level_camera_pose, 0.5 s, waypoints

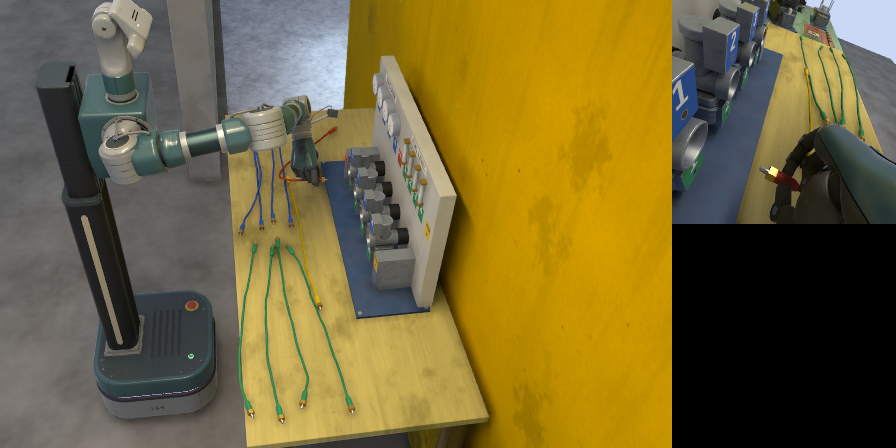R 3 1225 1497, 29 96 -1, -4 0 -100, 0, tips 18 39 106, 19 60 108, 6 45 62, -10 43 56, -22 42 51. Base. Camera 1295, 3 68 73, 100 -5 0
R501806624529596499496500400000t500500500i500500500m500500500r500500500l500500500 B500500500

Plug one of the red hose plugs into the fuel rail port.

R500805642530595505517500401000t502519487i504480487
